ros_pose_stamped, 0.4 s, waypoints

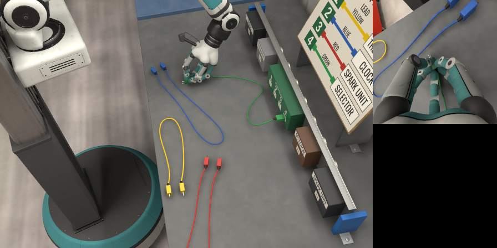R 481 -96 20, -57 0 -82, 82 -1 -57, 14, tips 0 -17 146, 12 -4 147, 9 11 146, -10 11 146, -13 -4 146. Base. Camera 113 -984 1016, 21 56 -80, 90 -43 -7
pose: {position: {x: 0.4807, y: -0.0964, z: 0.0197}, orientation: {x: -0.677, y: -0.672, z: 0.212, w: 0.212}}
gripper: {position: 0.0143}
thumb: {thumb_x: 0.0000, thumb_y: -0.0165, thumb_z: 0.1462}
index: {index_x: 0.0122, index_y: -0.0036, index_z: 0.1468}
middle: {middle_x: 0.0092, middle_y: 0.0106, middle_z: 0.1459}
ring: {ring_x: -0.0100, ring_y: 0.0111, ring_z: 0.1455}
little: {little_x: -0.0128, little_y: -0.0038, little_z: 0.1462}
base: {forward: 0.0000, left: 0.0000, turn_left: 0.000}

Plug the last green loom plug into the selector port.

pose: {position: {x: 0.4805, y: -0.0961, z: 0.0449}, orientation: {x: -0.678, y: -0.672, z: 0.211, w: 0.211}}
gripper: {position: 0.0000}
thumb: {thumb_x: 0.0000, thumb_y: -0.0077, thumb_z: 0.1423}
index: {index_x: -0.0005, index_y: 0.0003, index_z: 0.1393}
middle: {middle_x: 0.0010, middle_y: 0.0020, middle_z: 0.1399}
ring: {ring_x: -0.0035, ring_y: 0.0045, ring_z: 0.1409}
little: {little_x: -0.0014, little_y: -0.0003, little_z: 0.1398}
